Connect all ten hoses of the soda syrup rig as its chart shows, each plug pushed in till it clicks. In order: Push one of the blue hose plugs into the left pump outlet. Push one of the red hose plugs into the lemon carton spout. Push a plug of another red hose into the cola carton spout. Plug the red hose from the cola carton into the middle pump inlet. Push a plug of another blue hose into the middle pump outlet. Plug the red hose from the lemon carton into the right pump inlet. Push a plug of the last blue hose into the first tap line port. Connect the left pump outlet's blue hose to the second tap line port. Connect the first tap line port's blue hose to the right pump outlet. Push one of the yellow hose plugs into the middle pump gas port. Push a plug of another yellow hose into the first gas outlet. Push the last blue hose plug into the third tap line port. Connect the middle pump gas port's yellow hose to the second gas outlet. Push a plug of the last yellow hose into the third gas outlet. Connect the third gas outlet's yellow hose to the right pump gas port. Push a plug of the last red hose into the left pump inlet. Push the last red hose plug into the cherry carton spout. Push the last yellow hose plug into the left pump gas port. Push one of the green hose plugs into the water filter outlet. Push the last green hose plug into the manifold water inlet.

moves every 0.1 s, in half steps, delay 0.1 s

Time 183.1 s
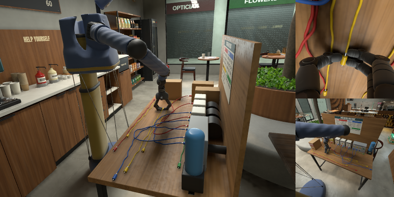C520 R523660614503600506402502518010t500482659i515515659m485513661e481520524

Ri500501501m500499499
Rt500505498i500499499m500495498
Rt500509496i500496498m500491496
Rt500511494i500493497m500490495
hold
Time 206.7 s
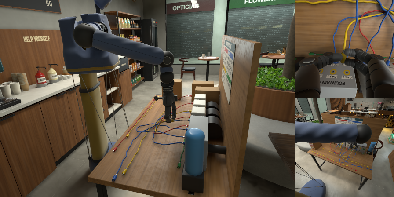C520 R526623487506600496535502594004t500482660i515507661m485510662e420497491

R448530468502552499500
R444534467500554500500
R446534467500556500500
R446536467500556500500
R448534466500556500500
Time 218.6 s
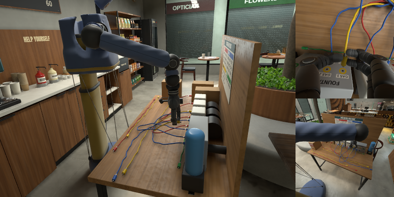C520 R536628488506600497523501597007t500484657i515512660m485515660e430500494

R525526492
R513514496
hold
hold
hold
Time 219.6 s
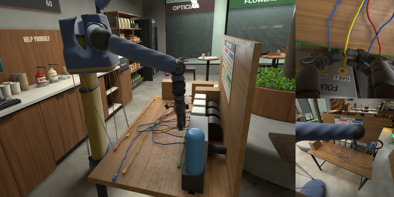C520 R543635487507600497522501598006t500485657i515512660m485514660e437503496

R516494497i500483490m500483490
R514494498m500482490
R512494498
R511496496
R514494498
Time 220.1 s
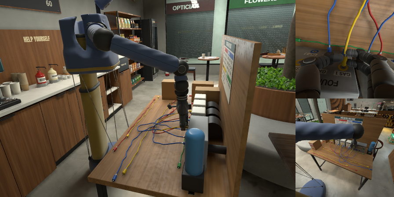C520 R546635485506600498522501598005t500485657i515512660m485514660e441503498

R518494497
R522494495
R522494495
R520494496
hold
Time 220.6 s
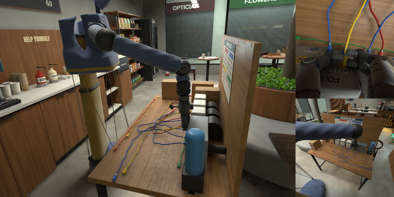C520 R548635484506600497522501598005t500485657i515511660m485515661e444504499

R516496497
hold
hold
R513496500t500516491i500486492m500484491
R509496501t500506496i500496496m500494495
R505496503t500494501i500507499m500505498
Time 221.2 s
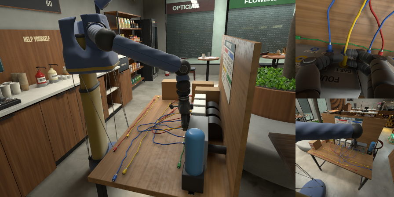C520 R548635485507600497522501598005t500485657i515512660m485515661e444504499

R501496504t500490502i500511500m500509499
Rt500489503i500512501m500509500
Ri500508501m500509502
Rt500498501i500503501m500507502
hold
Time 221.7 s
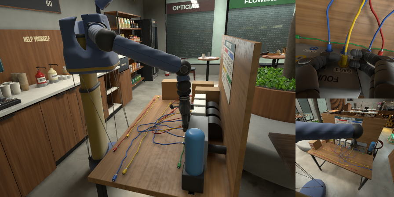C520 R549635485507600497521501598027t500474659i515524660m485523659e444504499

Rt500501499i500499500
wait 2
Rm500499500
R496496501
Rm500498500
Rm500498500
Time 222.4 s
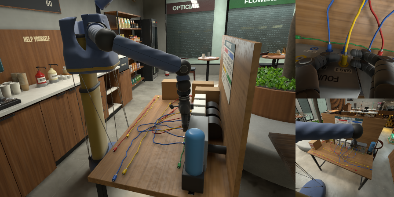C520 R549635485507600497522501598027t500475658i515524660m485526660e444504499

Rm500498500
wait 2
R495490504
R493480504
R485466507
R478454509e479482492
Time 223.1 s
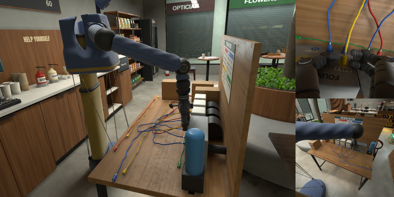C520 R548633485507600497522501598026t500475658i515524660m485524660e442503498

R460448514e462478487
R445448517e453480483
R433460508
R431474492
R428492472
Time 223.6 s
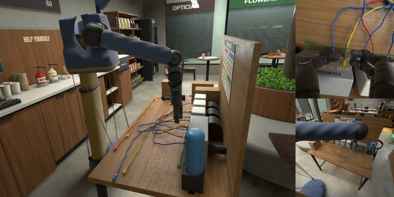C520 R536621487507600497522502598026t500475658i515524660m485524660e429498493

R423506455501502502500
R413516441500504500500
R404518434502504499500
R398518427502504499500
R395518426
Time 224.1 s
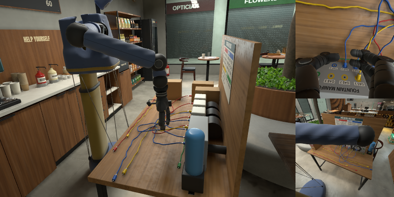C520 R514625472507600497524501597026t500475658i515524660m485524660e411496490

R395520426500504500500
R396520428
R398520427500504500500
R396520428
R396518428499504498500
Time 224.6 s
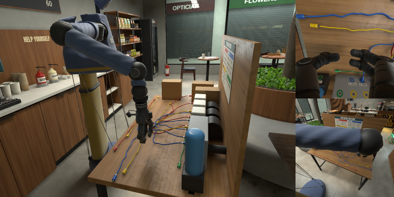C520 R488631452506600498527500596026t500475658i515524660m485524660e393493489

R395518424e463498503
R395520426500504500500e471504503
R400518428500504500500e480502502
R403518432
R411516438497504499500
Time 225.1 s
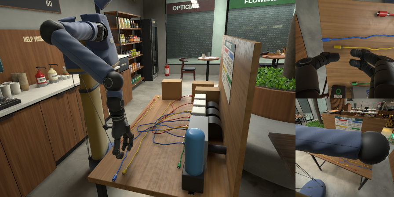C520 R461637432506600498530500596026t500475658i515524660m485524660e381492489

R428512449
R439512458
R461516468500502500500
R482524474
R505532484
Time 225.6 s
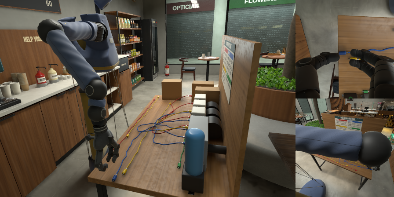C520 R447642419507600498532499595026t500475658i515524660m485524660e379491489

R520534490
R518526497
R512514498
R503504501
hold
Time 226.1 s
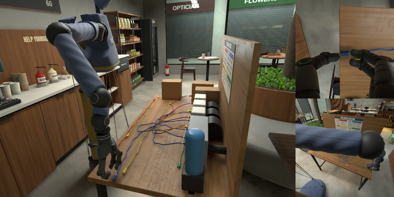C520 R450650416507600498532500595026t500475658i515524660m485524660e388494489

R497496503
hold
hold
hold
R499496503
